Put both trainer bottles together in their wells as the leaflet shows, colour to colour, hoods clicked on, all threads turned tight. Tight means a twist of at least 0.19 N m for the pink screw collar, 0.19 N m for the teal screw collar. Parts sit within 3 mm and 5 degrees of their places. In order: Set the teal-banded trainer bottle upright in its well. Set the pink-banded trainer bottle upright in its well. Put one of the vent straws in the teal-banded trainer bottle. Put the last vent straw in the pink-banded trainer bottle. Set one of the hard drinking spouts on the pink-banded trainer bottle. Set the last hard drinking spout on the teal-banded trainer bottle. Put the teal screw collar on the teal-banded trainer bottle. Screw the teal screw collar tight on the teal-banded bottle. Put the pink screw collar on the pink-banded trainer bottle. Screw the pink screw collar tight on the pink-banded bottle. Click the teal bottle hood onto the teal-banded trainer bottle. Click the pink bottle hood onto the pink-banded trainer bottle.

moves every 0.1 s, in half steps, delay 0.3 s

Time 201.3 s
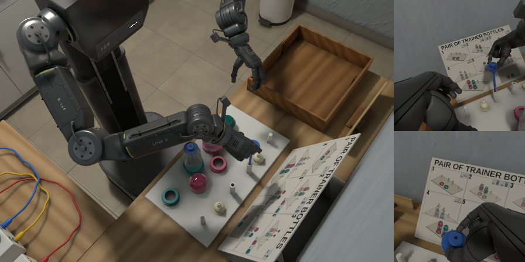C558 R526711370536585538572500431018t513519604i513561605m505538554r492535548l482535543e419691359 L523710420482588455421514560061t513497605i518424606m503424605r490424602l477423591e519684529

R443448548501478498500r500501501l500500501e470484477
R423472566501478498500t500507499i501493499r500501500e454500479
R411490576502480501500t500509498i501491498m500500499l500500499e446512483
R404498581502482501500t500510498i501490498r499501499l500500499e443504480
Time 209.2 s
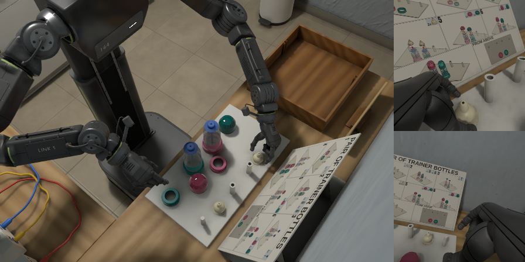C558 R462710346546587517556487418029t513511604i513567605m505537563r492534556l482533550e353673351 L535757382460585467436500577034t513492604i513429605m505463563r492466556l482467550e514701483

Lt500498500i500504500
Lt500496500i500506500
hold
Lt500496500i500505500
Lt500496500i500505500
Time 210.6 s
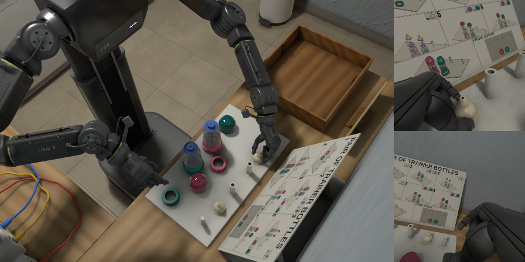C558 R462710346546587517556487418029t513511604i513567605m505537563r492534556l482533550e353673351 L535759382460585467436500577020t513484604i513439605m505463563r492466556l482467550e513701483

L482458508t501487498i501513497m500500497r500500498l500500498
L467434514i501513497r500500498
L452420519m500500497r500500498l500500498
L435412526r500500498l500500498
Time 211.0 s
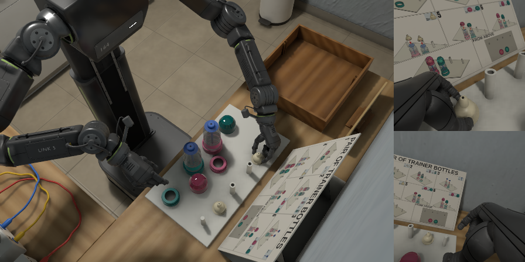C558 R462710346546587517556487418029t513511604i513567605m505537563r492534556l482533550e353673351 L534756382460586467436500576017t513482604i513441605m505463559r492466553l483467548e514701484

L424408530
L419406533m500500498r500500498l500499498
L416406533
L415408535
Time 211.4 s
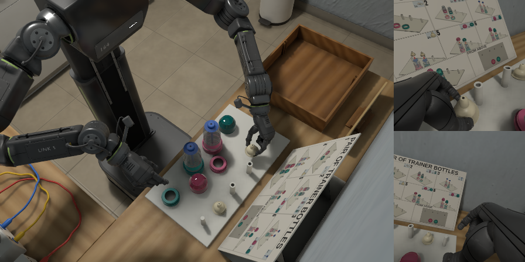C558 R462710346546587517556487418029t513511604i513567605m505537563r492534556l482533550e353673351 L525742386461586466435500576017t512482604i512442605m505463556r492466550l482467546e517699493

L416408533m500499498r500499499l500499499e512482520
L419414533
L421424530
L434452525
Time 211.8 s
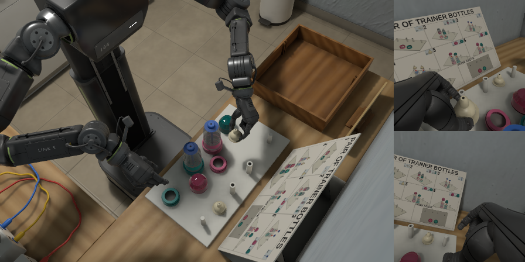C558 R462710346546587517556487418029t513511604i513567605m505537563r492534556l482533550e353673351 L513728390461586466435501576018t512482604i512442605m505463554r492466549l482466544e518698499

L449480520r499499499l500500499
L467510514
L482528508
L492526506
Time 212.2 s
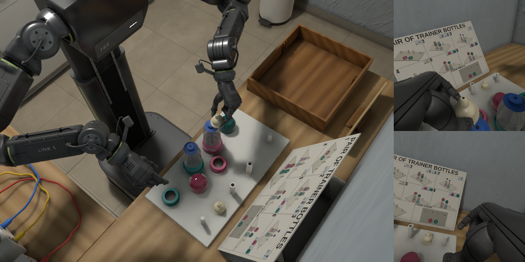C558 R462710346546587517556487418029t513511604i513567605m505537563r492534556l482533550e353673351 L501717395461586466435501576018t512482604i512442605m505462553r492465548l482465544e519696501

hold
hold
hold
hold
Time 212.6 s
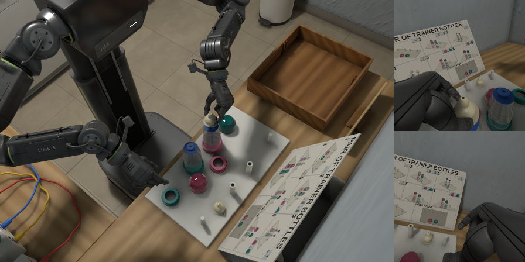C558 R462710346546587517556487418029t513511604i513567605m505537563r492534556l482533550e353673351 L497720396460586466436500576018t512482604i512442605m505462553r491465547l482465543e518698502

L500500500
L502504501
L502510501
L502516501500500503500
L502520501
L500524503
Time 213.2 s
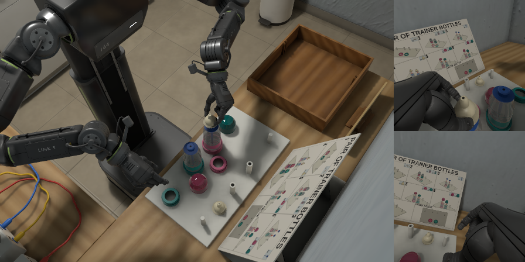C558 R462710346546587517556487418029t513511604i513567605m505537563r492534556l482533550e353673351 L498721396460585467436500577018t512482604i512442605m505462553r491465547l482465543e517699502

L500522503
L500518503t501490498i501509498
L500510503t500497500i500503500
Lt500501500i500499500
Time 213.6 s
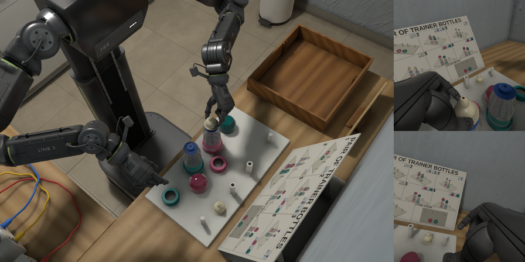C558 R462710346546587517556487418029t513511604i513567605m505537563r492534556l482533550e353673351 L498725396459585467436499577018t512482604i512442605m505462553r491465547l482465543e516700502

Lt500501500i500499500
L499500502t500502500i500498500
Lt500502500i500498500
Lt500505500i500494500m500500501r500500501l500500501
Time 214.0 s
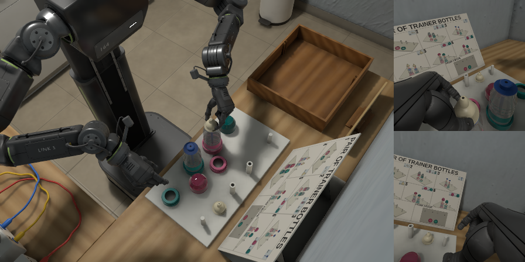C558 R462710346546587517556487418029t513511604i513567605m505537563r492534556l482533550e353673351 L498727396459585467436499577021t512484605i512439605m505462553r491465547l482465543e516700503

Lt500506500i500493500m500501505r500502503l501502502
Li500494500m500502506r500501505l501502504
Lm500501506r500501503l500501503
Lm500500505r500500502l500500502
Lr500500502l500500501
